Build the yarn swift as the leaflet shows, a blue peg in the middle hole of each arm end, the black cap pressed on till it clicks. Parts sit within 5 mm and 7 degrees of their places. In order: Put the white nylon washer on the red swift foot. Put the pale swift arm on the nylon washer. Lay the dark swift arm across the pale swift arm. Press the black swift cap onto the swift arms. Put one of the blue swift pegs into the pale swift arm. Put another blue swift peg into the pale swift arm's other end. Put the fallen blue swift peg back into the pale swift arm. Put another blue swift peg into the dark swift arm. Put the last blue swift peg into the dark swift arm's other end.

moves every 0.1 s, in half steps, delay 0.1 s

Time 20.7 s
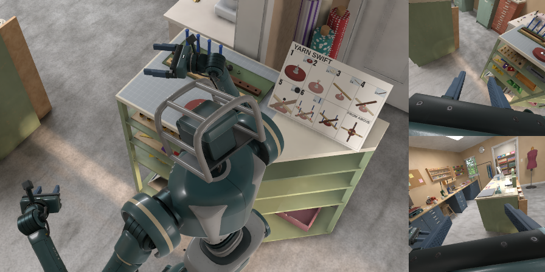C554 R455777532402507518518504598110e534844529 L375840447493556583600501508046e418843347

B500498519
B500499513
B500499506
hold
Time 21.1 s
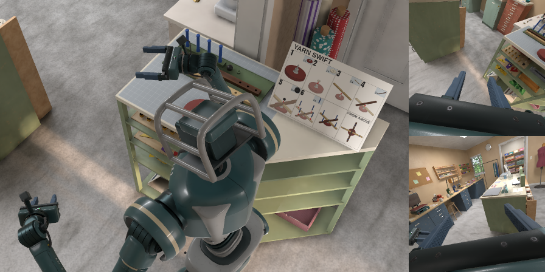C554 R448777529401507512512504599110e528844531 L374840439488556582599501514046e423843342

hold
hold
hold
R513516514499502497460
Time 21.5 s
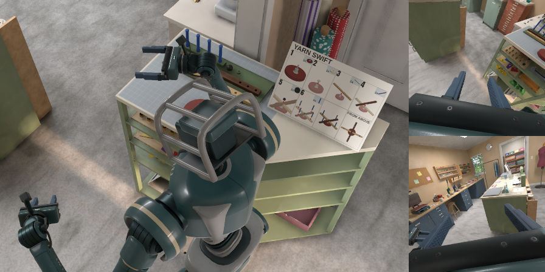C554 R448777529401507512512504599110e527844531 L374840439488556582599501514046e423843342

R528536532498506492460
R542556552497508489460
R552568562496510486460
R556574567495512485460
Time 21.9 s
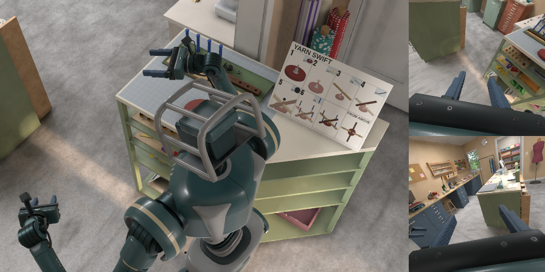C554 R455785537402513516516505599084e535847530 L374840439488556582599501514046e423843342

R556574567496512484464e566526469
R555576569496512484500
R557576570496512484500
R558576568496512484500
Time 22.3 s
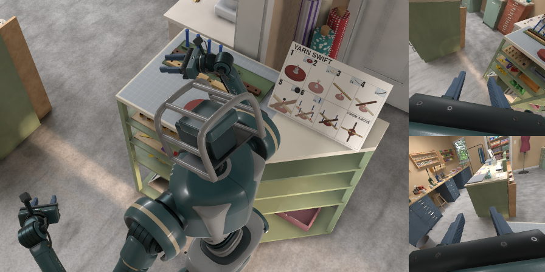C554 R467801551406525523526506596048e550853523 L374840439488556582599501514046e423843342

R558576568496512484500
R558574568496512484500
R558574568496512484500e532508477
R558576568495512485500e526506478
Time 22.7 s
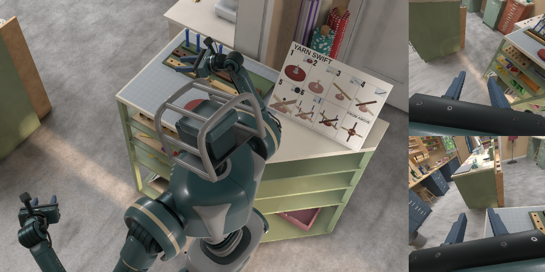C554 R479817566412536530534506594044e561855516 L374840439488556582599501514046e423843342

R558576568495512485500e524502482
R560574569496512484500e525496489
R558574568496512484500e522494494
R558576568496512484500e518494497
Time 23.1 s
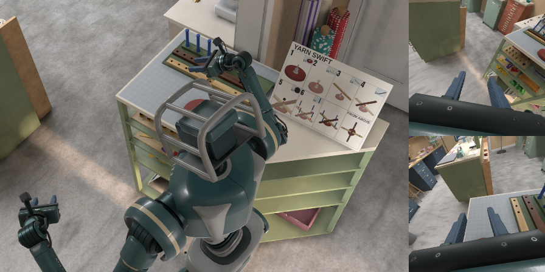C554 R492834580419547535542505590044e567856512 L374840439488556582599501514046e423843342

R560574569496512484500e516492500
R561574567496512484500e513490505
R559574566496512484500e509490508
R556572564495512485500
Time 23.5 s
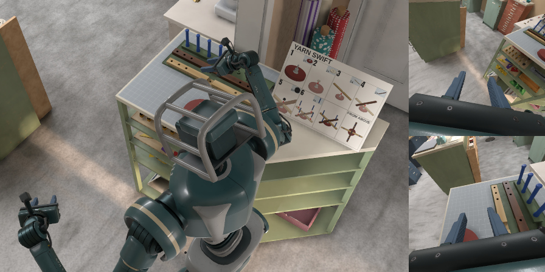C554 R504850595428557540550503586044e570854512 L374840439488556582599501514046e423843342

R553566560495512485500
R542552547497510489500
R529534533500506493500
R514518515
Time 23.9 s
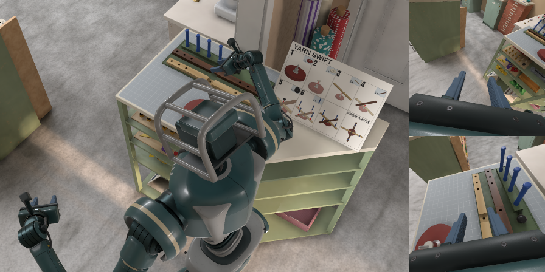C554 R514863606437565543556501583044e572852515 L374840439488556582599501514046e423843342

R504506505499502497500
hold
R500498500
hold
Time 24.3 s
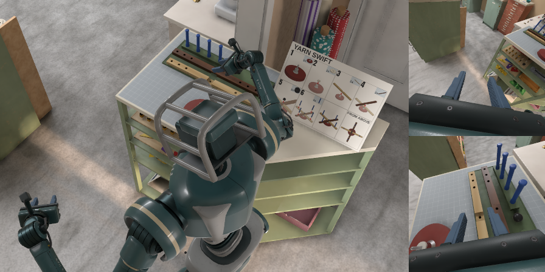C554 R516864607438566543557500582044e572851516 L374840439488556582599501514046e423843342

hold
R496522500
R490546501
R490570501e480520486
R492576502500498500500e478522485
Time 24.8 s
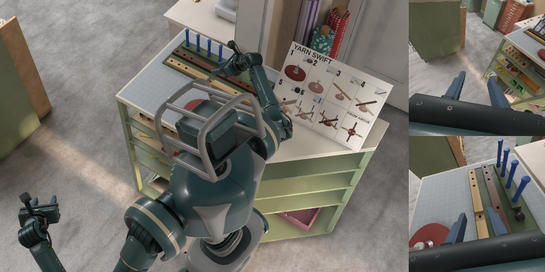C554 R515869608438566543557500582044e571852515 L374840439488556582599501514046e423843342

R496568500
R497546501
R500522500
hold
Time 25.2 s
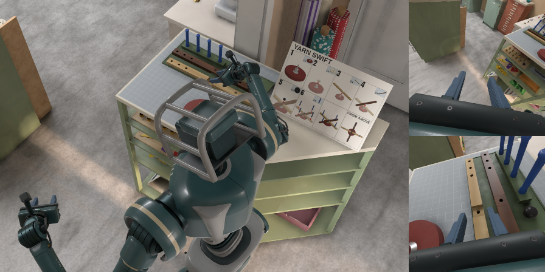C554 R513882608438566542556500583044e568856512 L374840439488556582599501514046e423843342

hold
hold
R500510500
R500520500499500502500
R499528502
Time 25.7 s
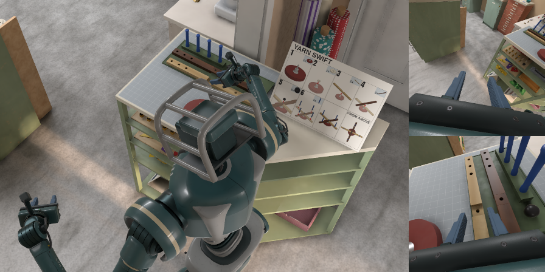C554 R513883608438566543556500583044e567856512 L374840439488556582599501514046e423843342

R499528502
R500524500
R500516500
hold
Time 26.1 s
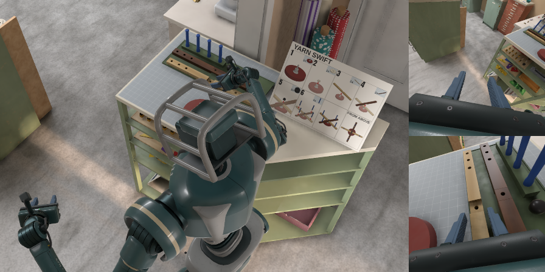C554 R513889608437566542556501583044e566857512 L374840439488556582599501514046e423843342

R500502500
R500500500500500500460
R500500500500500500460
R500500500500500500460
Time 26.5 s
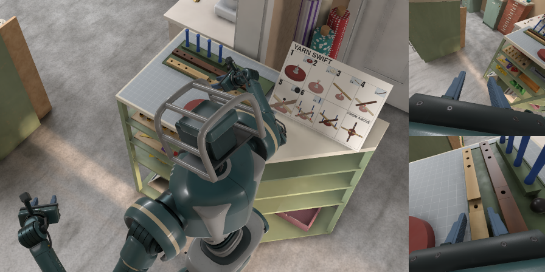C554 R513890608437565542556501583044e566857512 L374840439488556582599501514046e423843342

hold
hold
hold
R500496500
R500476500
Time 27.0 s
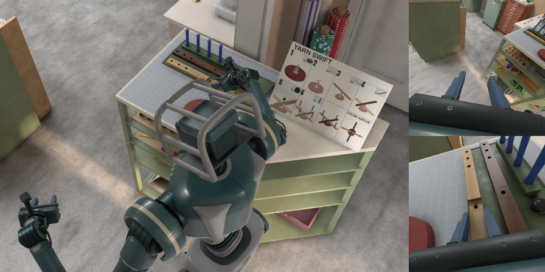C554 R513890608437565542556501583029e566857512 L374840439488556582599501514046e423843342

R499448497e508494502
R497422482e516494496
R491414460e525498484
R483426433e526508467
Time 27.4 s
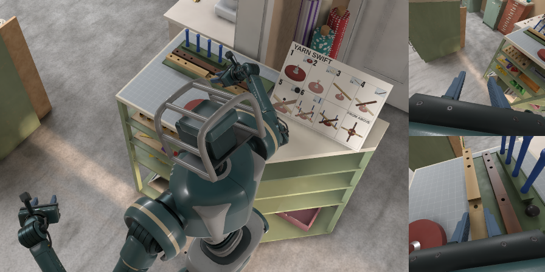C554 R513878605438566542557500582029e568856512 L374840439488556582599501514046e423843342

R477444411
R474458400
R473462399500498500500
R474464397
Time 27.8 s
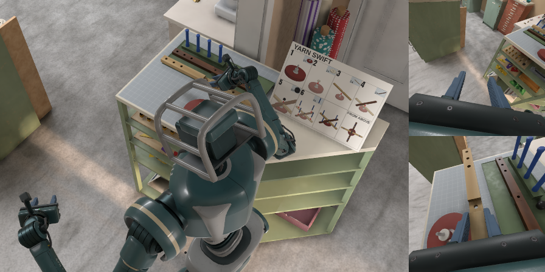C554 R508867587438566543557500582029e573858502 L374840439488556582599501514046e423843342

R473470399e505518443
R475490407
R479512424
R487532454500500500500
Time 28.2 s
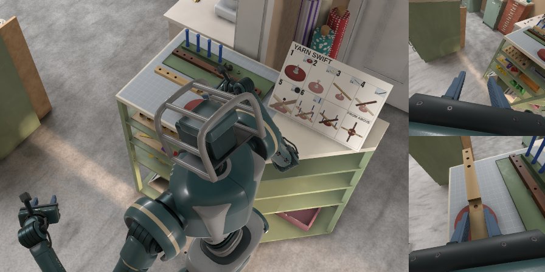C554 R503862566438566542556500583029e575862491 L374840439488556582599501514046e423843342

R496538484
R499526497
hold
R500500500
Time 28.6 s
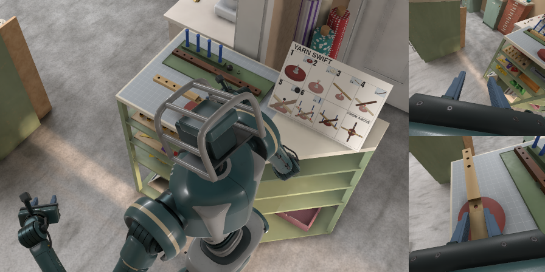C554 R502868563438566543557500583029e576863483 L374840439488556582599501514046e423843342

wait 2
R499500502501500503500
R499502502500500504500
R499506502
R500508500
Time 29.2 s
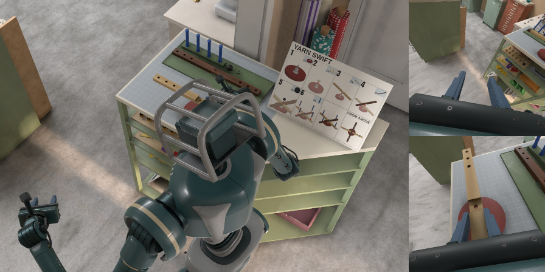C554 R502869563437565543556501583029e575863482 L374840439488556582599501514046e423843342

R500514500
R500520500
R500528500
R501532498
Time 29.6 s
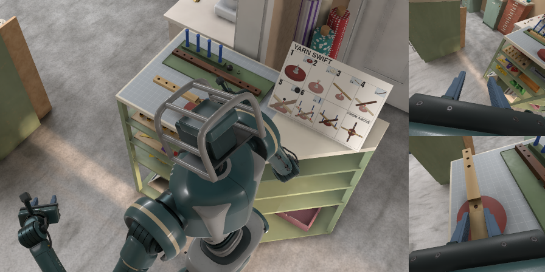C554 R502872563437565542556501583029e575864481 L374840439488556582599501514046e423843342

R500526500
R500518500
R500508500
R500504500500500500515
